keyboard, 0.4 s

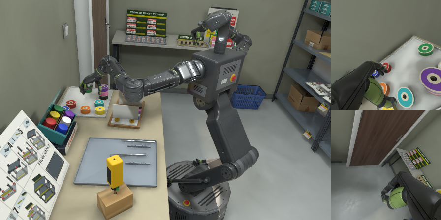R 268 531 1937, 0 100 -1, -70 1 71, 0, tips 14 38 123, 18 49 125, 7 44 69, -10 41 61, -21 40 55. L -358 704 1351, -1 100 1, 100 0 3, 74, tips 15 -2 124, 24 -91 125, 7 -91 126, -10 -40 66, -21 -39 59. Base. Camera 1652, 5 50 86, 100 -9 0

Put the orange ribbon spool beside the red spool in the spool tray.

L> a13 f15 s37 q17
